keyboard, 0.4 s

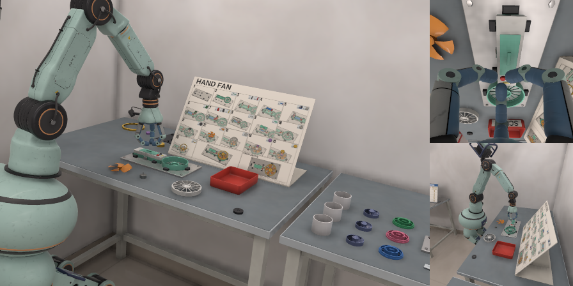R -190 578 1709, 7 100 -4, 86 -4 52, 13, tips 0 -15 133, 13 8 132, -12 7 132. Base. Camera 646, 3 30 95, 100 -9 0

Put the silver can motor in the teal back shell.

> a2 f4 s75 i1 j2
